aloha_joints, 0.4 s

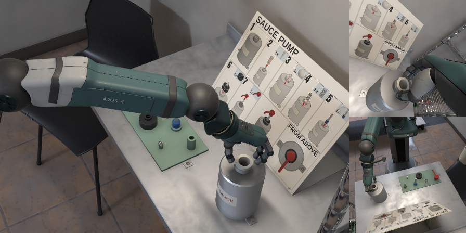R joints 17 41 66 37 0, 746 -200 186, 0 0 -100, 95 -30 0, 44, tips 15 17 124, 24 75 125, 6 76 126. Torso joints 581. Camera 353 -771 1075, 24 62 -74, 94 -35 0
[0.304, 0.708, 1.148, 0.637, 0.003, 0.46, 0.015, 0.017, 0.124, 0.024, 0.075, 0.125, 0.006, 0.076, 0.126, 0.581]

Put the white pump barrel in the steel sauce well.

[0.237, 0.583, 1.404, 0.511, 0.003, 0.49, 0.015, 0.016, 0.124, 0.024, 0.078, 0.125, 0.006, 0.078, 0.126, 0.581]
